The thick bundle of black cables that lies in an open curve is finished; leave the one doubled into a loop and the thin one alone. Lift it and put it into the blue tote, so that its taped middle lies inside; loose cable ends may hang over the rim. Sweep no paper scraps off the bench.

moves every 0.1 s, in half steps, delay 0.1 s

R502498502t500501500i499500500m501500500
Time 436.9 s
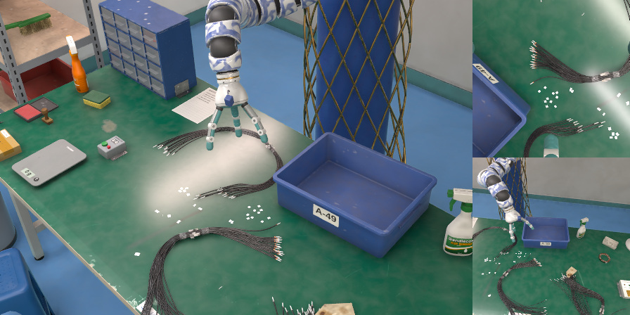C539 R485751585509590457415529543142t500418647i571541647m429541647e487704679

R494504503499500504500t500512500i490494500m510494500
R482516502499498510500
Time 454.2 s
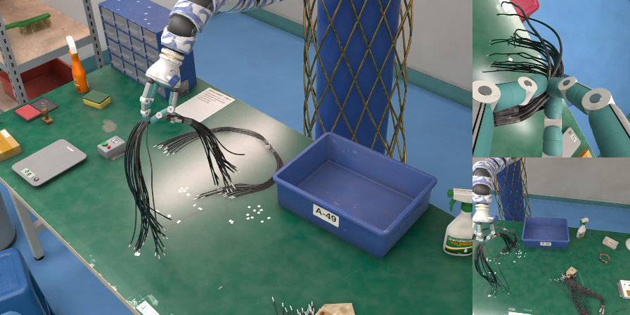C539 R429727581458578454410468530003t500487645i502501646m491508645e486688673

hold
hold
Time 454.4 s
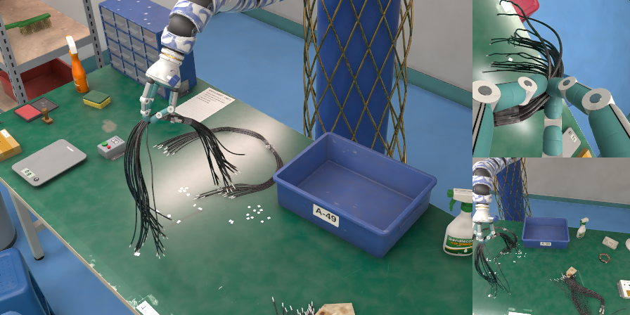C539 R429727581458578454410468530003t500487645i502501646m491508645e486688673

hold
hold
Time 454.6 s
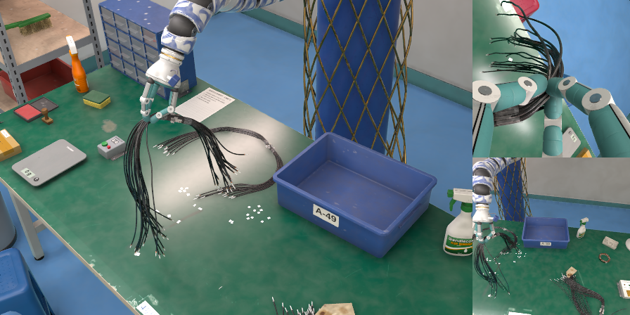C539 R429727581458578454410468530003t500487645i502501646m491508645e486688673

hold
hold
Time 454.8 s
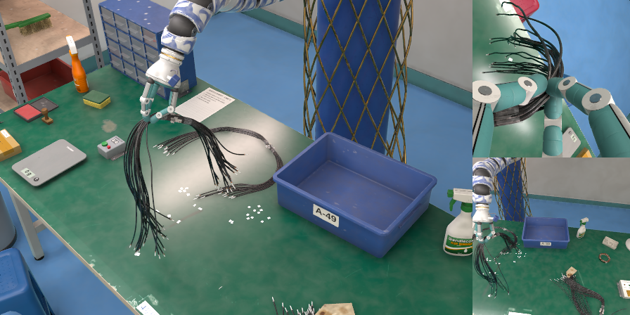C539 R429727581458578454410468530003t500487645i502501646m491508645e486688673

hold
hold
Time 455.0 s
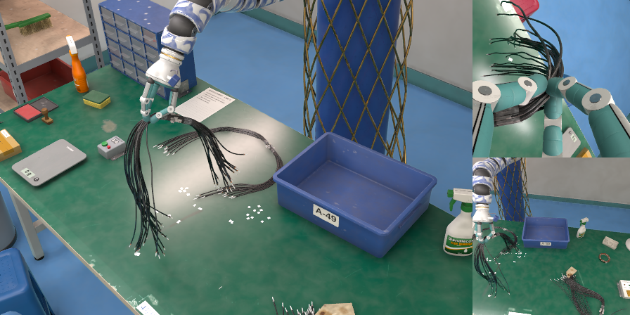C539 R429727581458578454410468530003t500487645i502501646m491508645e486688673

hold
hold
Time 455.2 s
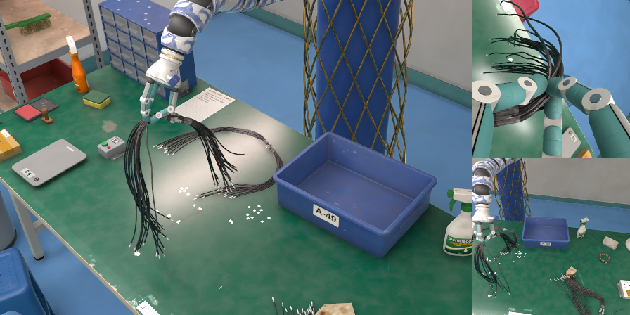C539 R429727581458578454410468530003t500487645i502501646m491508645e486688673

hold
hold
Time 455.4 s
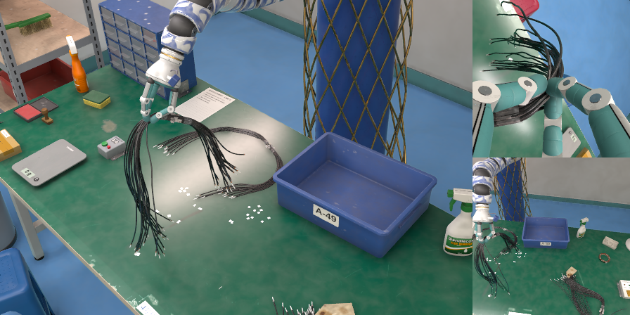C539 R429727581458578454410468530003t500487645i502501646m491508645e486688673

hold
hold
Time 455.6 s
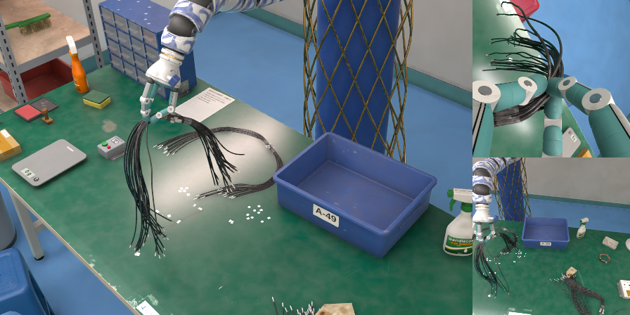C539 R429727581458578454410468530003t500487645i502501646m491508645e486688673

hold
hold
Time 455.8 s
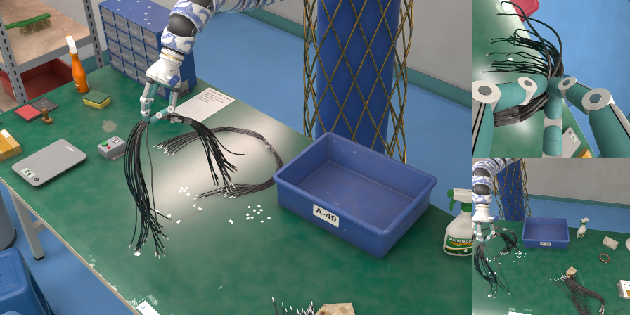C539 R429727581458578454410468530003t500487645i502501646m491508645e486688673

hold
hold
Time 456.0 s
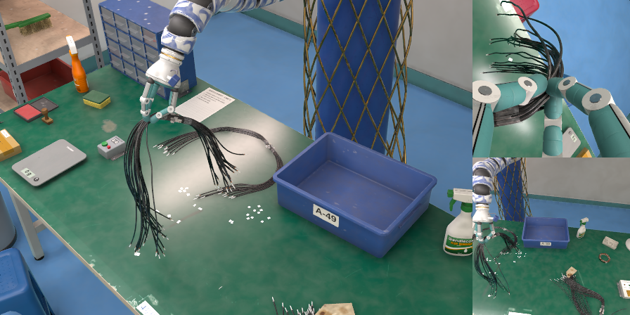C539 R429727581458578454410468530003t500487645i502501646m491508645e486688673

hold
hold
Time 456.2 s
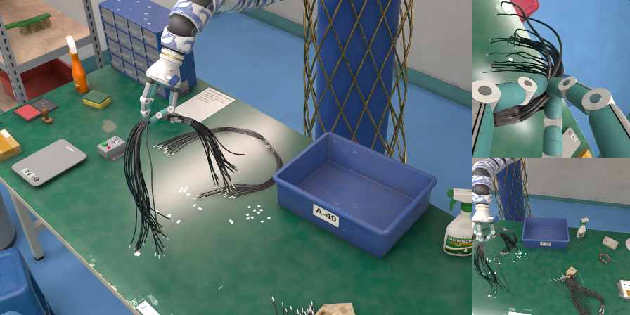C539 R429727581458578454410468530003t500487645i502501646m491508645e486688673

R524474501500496500500
R549446496500492500500
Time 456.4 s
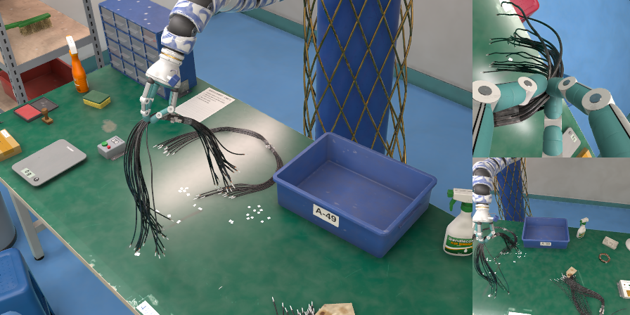C539 R429727581458578454410468529003t500487645i502501646m491508645e486688674

R580414492500488500500
R598396488500484498500
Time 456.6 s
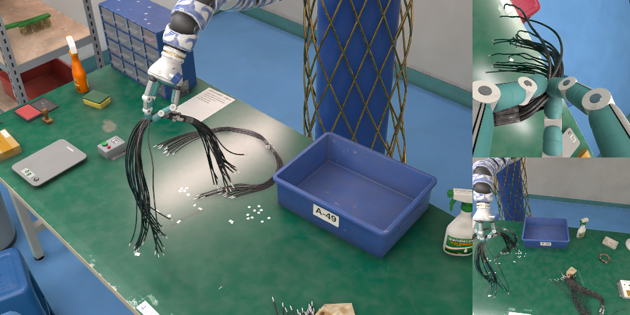C539 R433723580458578453409468527003t500487645i502501646m491508645e485685675

R621392481500480498500
R636398477500478498500
